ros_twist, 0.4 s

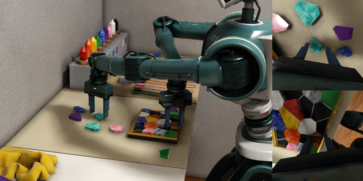R 245 -27 43, -1 0 -100, -85 -53 0, 41. L 551 -64 27, -1 0 -100, 94 -35 0, 59. Base. Camera 17 1420 715, 24 -91 -35, -96 -26 3

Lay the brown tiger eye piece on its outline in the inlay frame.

right_twist: {linear: {x: -0.001, y: 0.000, z: -0.010}, angular: {x: 0.00, y: 0.00, z: 0.00}}
right_gripper: {position: 0.056}
left_twist: {linear: {x: 0.000, y: 0.000, z: -0.013}, angular: {x: 0.00, y: 0.00, z: 0.00}}
left_gripper: {position: 0.039}
cmd_vel: {linear: {x: 0.000, y: 0.000}, angular: {z: 0.000}}
